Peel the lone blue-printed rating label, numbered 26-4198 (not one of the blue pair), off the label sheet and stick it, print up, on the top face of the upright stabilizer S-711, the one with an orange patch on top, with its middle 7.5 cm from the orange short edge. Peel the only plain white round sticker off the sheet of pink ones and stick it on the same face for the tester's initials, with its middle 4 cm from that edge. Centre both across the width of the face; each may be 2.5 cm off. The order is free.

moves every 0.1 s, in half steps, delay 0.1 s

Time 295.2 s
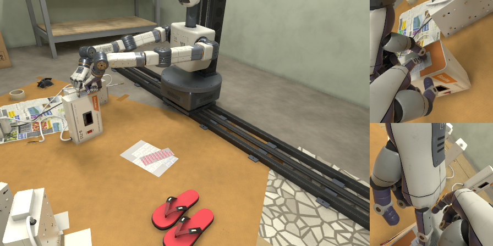C533 R369662561499600493476493403048t514504623i515590624m506544574r490540566l479539560e415620659 L392663555520597491589478459000t533422595i527357598m505460564r490462559l478462555e477610578

Li500498497
Rt500501500
Li499499499
Rt499501500 Li499501503
Li500505507
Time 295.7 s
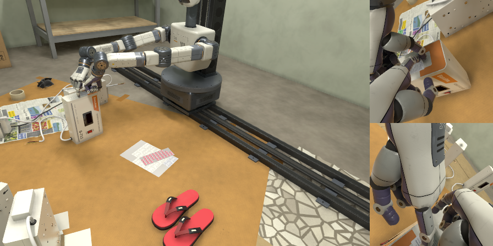C533 R369662561499600493476493403047t513505623i515590624m506544574r490540566l479539560e415620659 L392663555520597491589478459000t533422595i526355595m505460564r490462559l478462555e477610578

hold
Li502505505
Rt499500501 Li503501501
Li504497495
Li504495493
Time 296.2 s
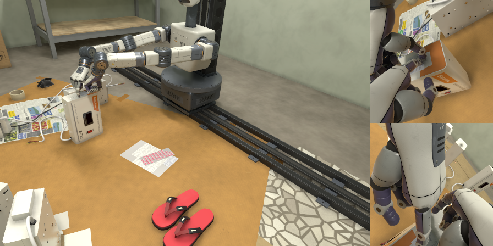C533 R369662561499600493476493403048t512504623i515590624m506544574r490540566l479539560e415620659 L392663555520598491589478459000t533422595i527360601m505460564r490462559l478462555e477610578

Li502495493
Li501494491
Rt500502500 Li499495494
Li497498499
Rt501502500 Li496504507
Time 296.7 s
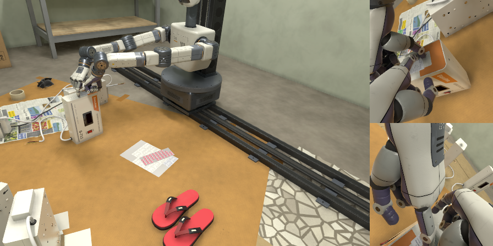C533 R369662561499600493476493403048t510504623i515590624m506544574r490540566l479539560e415620659 L392663555520597491589478459001t533422595i528352591m505460564r490462559l478462555e477610578

Li497507509
Li499511512
Li502506506
Li505501500
Rt502500500 Li507495493
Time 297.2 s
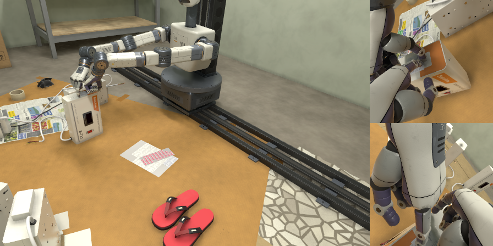C533 R369662561499600493476493403047t512505623i515590624m506544574r490540566l479539560e415620659 L392663555520597491589478459000t533422595i524362603m505460564r490462559l478462555e477610578

Rt502499500 Li506494492
Rt503500500 Li505491488
Li501494493
Li498498499
Li494504506
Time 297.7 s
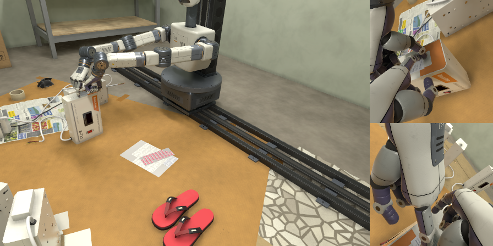C533 R369662561498600493476493403048t513504623i515590624m506544574r490540566l479539560e415620659 L392663555521597491589478460000t533422595i529354593m505460564r490462559l478462555e477610578

Li493505507
R500500500 Li495506507
Rt501501499 Li499502503
Rt501500500 Li503498497
Li504496495
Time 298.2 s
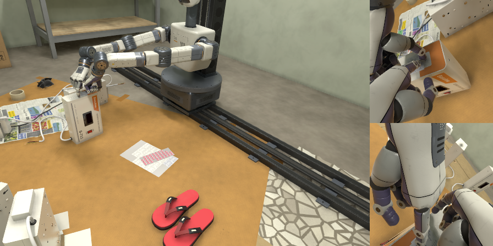C533 R369662561499600493476493403047t515505623i515590624m506544574r490540566l479539560e415620659 L392663555520597491588478459000t533422595i523361602m505460564r490462559l478462555e477610578

L500498497i503495493
Rt498500500 L498498494
L497494492i501494493
Rt501500500 L496490498
L499490498i500497496e486494525
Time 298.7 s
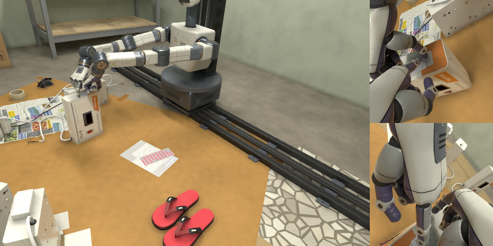C533 R369662561499600493476493403047t513505623i515590624m506544574r490540566l479539560e415620659 L392662554520597491588478459000t533422595i527356597m505460564r490462559l478462555e475610581

Rt502499500 Li500500499
Li500502502
hold
L500500500
R500498503t500503497i500494493 L502498499e510500486
R501496509t501509490i501488483e482502520 L510492498
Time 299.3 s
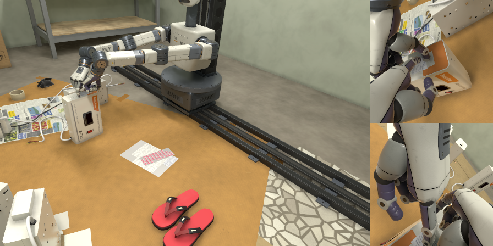C533 R369662561499600493476493403048t515504623i515590624m506544574r490540566l479539560e415620659 L392661554520597491588478459000t533422595i527356597m505460564r490462559l478462555e473609584

R503494515t501511484i501489485 L521486495
R504494519t501508491i500501499 L529484496
R505498518t499503498i500499501m500500499r500501499l500500499 L532486500
R502502513t499505500i501494498m500500497r500500497l501500497 L528492502
R502500506t500507498i502490494r500500497 L521496505
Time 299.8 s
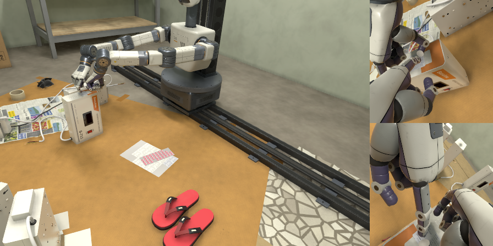C533 R370661565498600493476493403031t516516610i515579613m506544574r490540565l478539559e409622665 L397658554520597490588478459000t533422595i527356597m505460564r490462559l478462555e485607569

Rt500499497i500502499m500500501r500500502l500500501 L511498505
R500502500t500498497i499504500r500500502 L505500504
R500506500t500497498i499504500r500500502 L503502505
R502510499r500500501 L503506505
R500514500 L502506503
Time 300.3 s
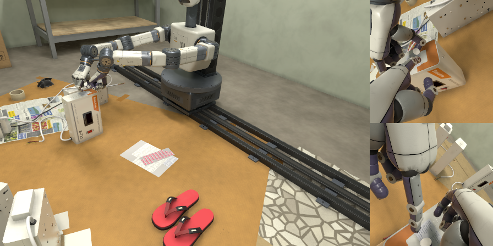C533 R370662565499600493476493403027t516518607i516576608m506544574r490540565l478539559e408622667 L400658555520597491589478459000t533422595i527356597m505460564r490462559l478462555e489607564

R500516500 L500506503
R500518500 L500504503
R500518500 L501504502
R500514500 L501504502
R500510500 L500504500
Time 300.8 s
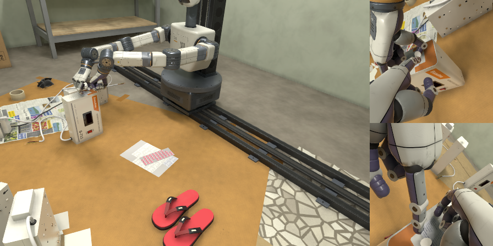C533 R370666565498600493476493403028t516517607i516576608m506544574r490540566l478539559e409624666 L400659556520597491588478459000t533422595i527356597m505460564r490462559l478462555e490607564

hold
L500502500
R500500500
hold
hold
L487498506
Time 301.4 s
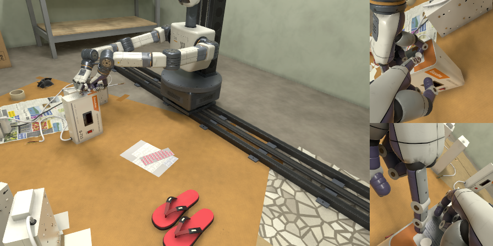C533 R370667565499600493476493403028t516517607i516576608m506544574r490540566l478539559e409625666 L400660556520597491588478459000t533422595i527356597m505460564r490462559l478462555e490608564

L473498514
L463498521
L464500518
L475502513
L489504505
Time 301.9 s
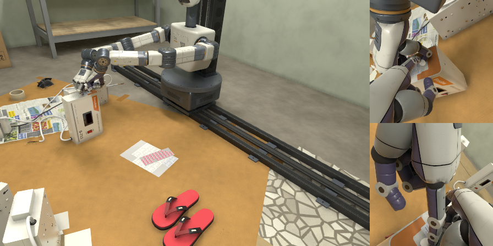C533 R370667565499600493476493403028t516517607i516576608m506544574r490540566l478539559e409625666 L394659559521597491588478459000t533422595i527356597m505460564r490462559l478462555e483608571

L497504500
L502504499
L502506499
L503504498
L503504498
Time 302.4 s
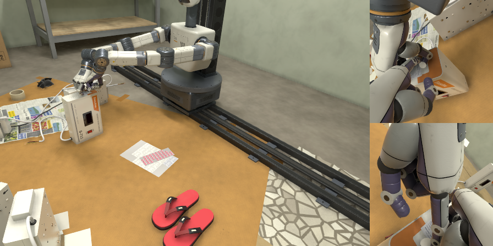C533 R370667565499600493476493403028t516517607i516576608m506544574r490540566l478539559e409625666 L393661559520597491588478459000t533422595i527357597m505460564r490462559l478462555e481609573

hold
L503504498
L503502498
L503502498
L503502498i499501502
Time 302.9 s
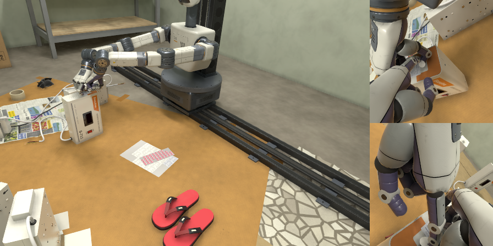C533 R370667565499600493476493403028t516517607i516576608m506544574r490540566l478539559e409625666 L394661559520598491589478459000t533422595i527356596m505460564r490462559l478462555e482609572

L503502498i499502502
L503502498
L502500499i500500499
Li501500498
Li502499498
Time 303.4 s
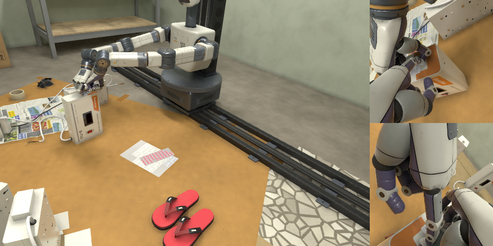C533 R370667565499600493476493403028t516517607i516576608m506544574r490540566l478539559e409625666 L394662558520598491589478459000t533422595i526358598m505460564r490462559l478462555e483609571

Li501499499
Li500499500
hold
hold
hold
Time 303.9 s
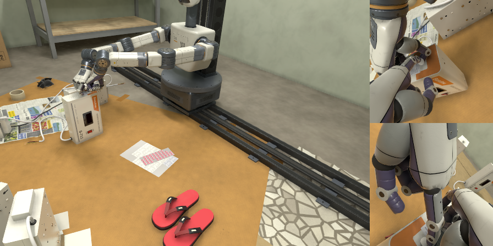C533 R370667565499600493476493403028t516517607i516576608m506544574r490540566l478539559e409625666 L394662558520597491589478459000t533422595i527356596m505460564r490462559l478462555e483609571

L501500502
hold
L502500503i500500501
L501498504e503492498
L502498503i500501502e502492496
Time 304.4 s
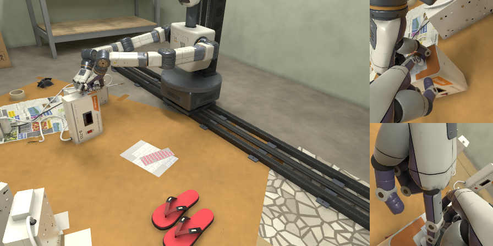C533 R370667565499600493476493403028t516517607i516576608m506544574r490540566l478539559e409625666 L394661559520597491589478459000t533422595i527356596m505460564r490462559l478462555e483609570

L502498503i500501500e502496496
L504498502i501496494e504494495
L506490501i501495493e507490493
L515486494i500499499e516490481
L522486489i499503504e526496474
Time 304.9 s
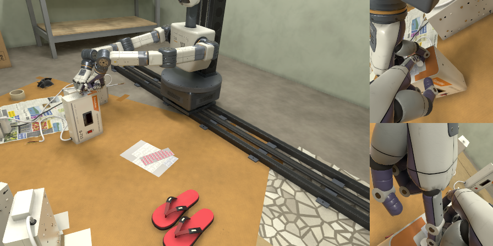C533 R370667565499600493476493403028t516517607i516576608m506544574r490540566l478539559e409625666 L395660559520597491588478459001t533422595i527353592m505460564r490462559l478462555e485607569

L517492490e521496481
Li500502502
hold
hold
R500480497490498507500t499494507i499510511 L522486489
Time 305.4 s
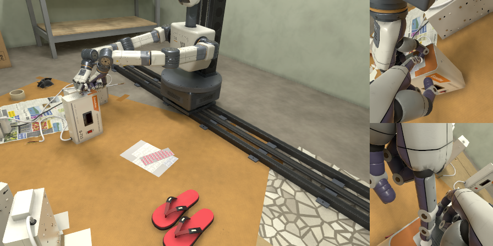C533 R370667565499600493476493403028t516517607i516576608m506544574r490540566l478539559e409625666 L398659558520597491589478459000t533422595i527357597m505460564r490462559l478462555e488606565

R501460494480494514500t500487515i499521517 L547474479
R502452496474492518500t500476515i500526512 L564464469
R505456497474492518500t500477508 L570466470
R507466500475492517500t502485502 L573464468
R510470500475492517500t499494500 L576460466e573474461
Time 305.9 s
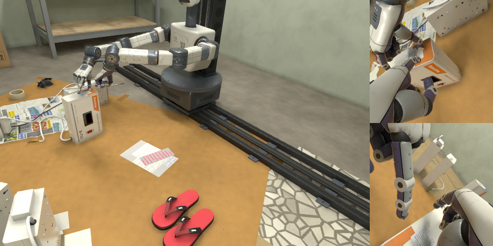C533 R370659564488597478482476405065t516494624i515604624m506544574r490540566l478539559e404628675 L410653553520597490589478459000t533422595i527357597m505460564r490462559l478462555e500603556

R511478502475492517500e484518543 L578462465
R511478505475492517500 L581462462
R511482505475492517500 L586464462
R510488503474492516500 L586464462
R510492503474492516500 L587466463
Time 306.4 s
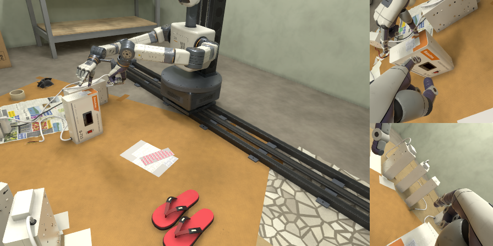C533 R372652564476587456494454411071t515488623i515605624m506544574r490540566l478539559e400633686 L430643544520598490589478459000t533422595i527357597m505460564r490462559l478462555e521598547

R510490503475492517500 L584468463
R511490505474492518500 L584472463e574492490
R512492504474492518500 L584474463e571490494
R511498505475492517500 L581476465
R511502505475492517500 L578480465
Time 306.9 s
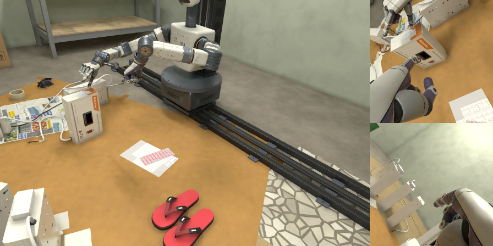C533 R375649564468570436509435424071t515488623i515605624m506544574r490540566l478539559e401641693 L452635535520598490589478459000t533422595i527357597m505460564r490462559l478462555e540597544

R512504506475492517500 L573480465
R512506506475492517500 L571482469
R512506506474492518500 L565484471
R512506506474492518500 L558486474
R513508508475494517500 L536492485
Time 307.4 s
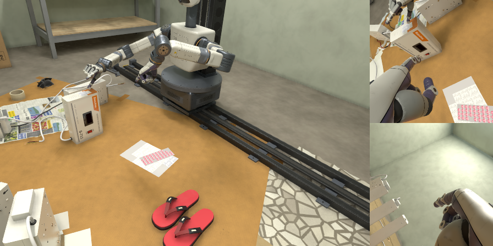C533 R378648565463549421525423441071t515488623i515605624m506544574r490540566l478539559e402647698 L471630527520598491589478459000t533422595i527357597m505460564r490462559l478462555e555598544

R511508509475494517500
R509510509479494515500
R507512507484494512500
R503508505
R504504502497498502500
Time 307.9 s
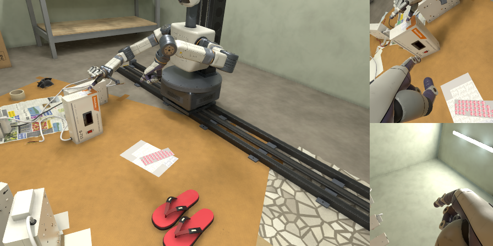C533 R380650567462527411538418459071t515488623i515605624m506544574r490540566l478539559e403650699 L475629525520597491588478459000t533422595i527357596m505460564r490462559l478462555e558598544

hold
hold
hold
hold
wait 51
R492498499497500485500
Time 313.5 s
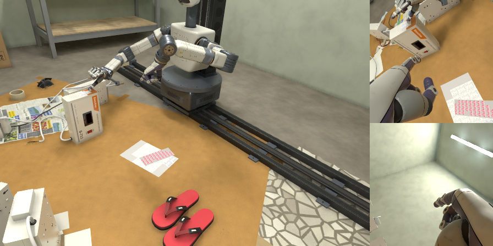C533 R381650567463525411540417460071t515488623i515605624m506544574r490540566l478539559e403650699 L475629525520597491588478459000t533422595i527357597m505460564r490462559l478462555e558598544

R485498496492500471500
R482500495489500464500
R485502496491500467500
R489502498495500479500
R496502501
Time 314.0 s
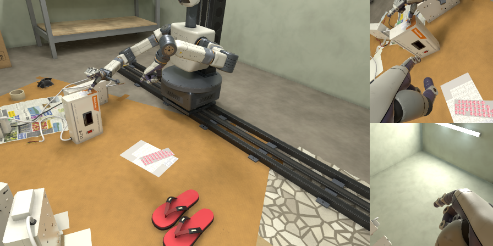C533 R377650566470528409519408465071t515488623i515605624m506544574r490540566l478539559e404652697 L475629525520597491588478459000t533422595i527357597m505460564r490462559l478462555e558598544

R498504501
hold
R500504500
hold
hold
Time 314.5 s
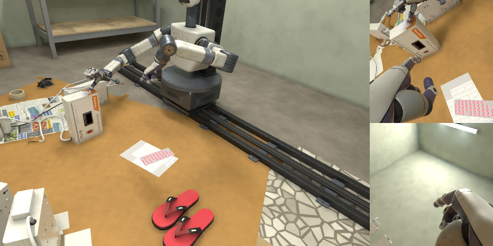C533 R377651566470528409517408466070t515489623i515605624m506544574r490540566l478539559e405652697 L475629525520597491589478459000t533422595i527357597m505460564r490462559l478462555e558598544

Rt501498499
hold
Rt501497499
hold
Rt502497499
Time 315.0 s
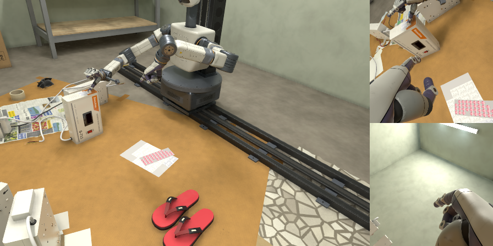C533 R377651566470528409518408466070t514489623i515605624m506544574r490540566l478539559e405652697 L475629525520597491589478459000t533422595i527357597m505460564r490462559l478462555e558598544

hold
Rt502498499
Rt502499500
Rt502501500
Rt502502501
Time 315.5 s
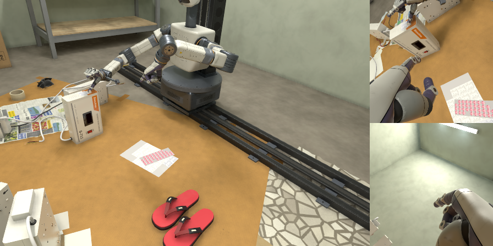C533 R377651566470528409518408466070t515489623i515605624m506544574r490540566l478539559e405652697 L475629525520597491589478459000t533422595i527357597m505460564r490462559l478462555e558598544

R502500499501500502500t502503501
R508498497502500510500
R514498495505500521500t499498500
R517500496507500527500t498496499
R517504496508500529500
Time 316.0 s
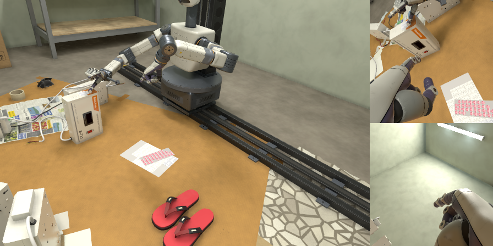C533 R379651566467528410526411463069t517490623i515605624m506544574r490540566l478539559e405652697 L475629525520597491588478459000t533422595i527357597m505460564r490462559l478462555e558598544

R514508495507500527500t499498500
R512508496506500525500
R507506500505498521500
R504506502504498517500
R501506504503496515500
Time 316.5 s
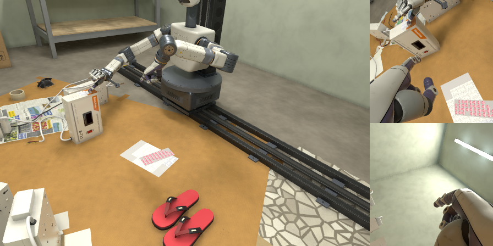C533 R381652565462524411545421459071t515488623i515605624m506544574r490540566l478539559e404651697 L475629525520597491588478459000t533422595i527357597m505460564r490462559l478462555e558598544

R502506503503496515500
R501506504504496517500
R502506503504498517500
R502506503509500516500
R503508500513500515500
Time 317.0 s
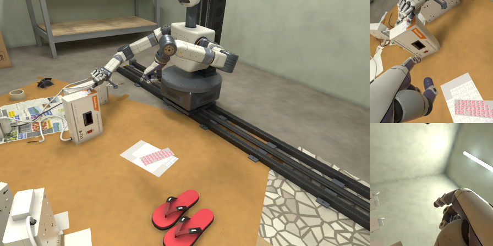C533 R382654566461522411557429458071t515488623i515605624m506544574r490540566l478539559e402647698 L475629525520597491588478459000t533422595i527357597m505460564r490462559l478462555e558598544

R500508500516502516500
R500508500514502517500
hold
hold
hold
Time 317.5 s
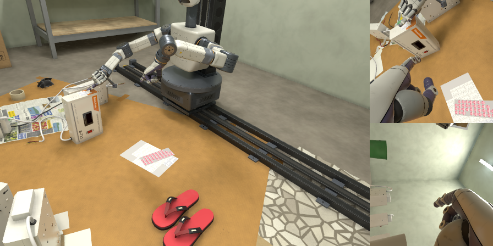C533 R382655566457526414564441451071t515488623i515605624m506544574r490540566l478539559e400644699 L475629525520597491588478459000t533422595i527357597m505460564r490462559l478462555e558598544

Rt501499500
hold
hold
hold
hold
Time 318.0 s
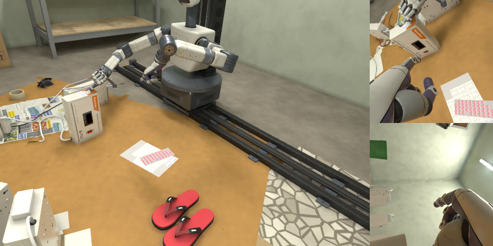C533 R382655566457526413564441451071t515488623i515605624m506544574r490540566l478539559e400644699 L475629525520597491588478459000t533422595i527357597m505460564r490462559l478462555e558598544

Rt500499499
hold
hold
hold
Rt501500501
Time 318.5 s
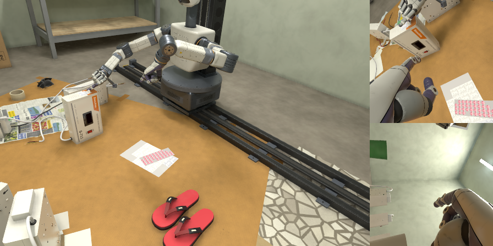C533 R382656566457526414564441451072t515487622i515605624m506544574r490540566l478539559e400644699 L475629525520597491588478459000t533422595i527357597m505460564r490462559l478462555e558598544

hold
hold
hold
hold
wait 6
Rt500500499
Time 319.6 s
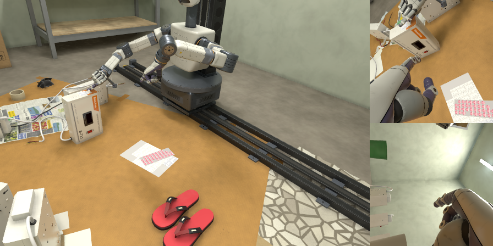C533 R382655566457526414564441451072t515488623i515605624m506544574r490540566l478539559e400644699 L475629525520597491588478459000t533422595i527357597m505460564r490462559l478462555e558598544

hold
hold
Rt500501500
Rt500500501
Rt500500501
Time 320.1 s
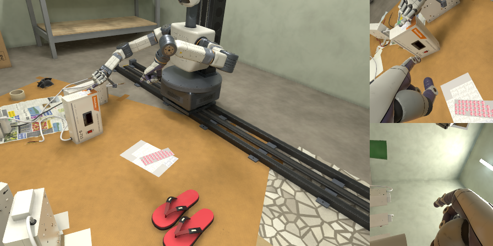C533 R382656566457526414564441451072t515488622i515605624m506544574r490540566l478539559e400644699 L475629525520597491588478459000t533422595i527357597m505460564r490462559l478462555e558598544

hold
hold
hold
hold
R500500500503502500500
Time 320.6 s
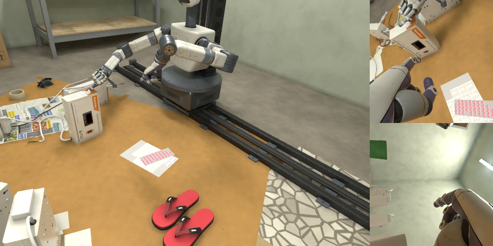C533 R382656566457526413564441451072t515488623i515605624m506544574r490540566l478539559e400644699 L475629525520597491588478459000t533422595i527357597m505460564r490462559l478462555e558598544

R500502497510508503500
R498504494518514505500
R499504491521516505500
R498506490521516505500
R499508491519518506500
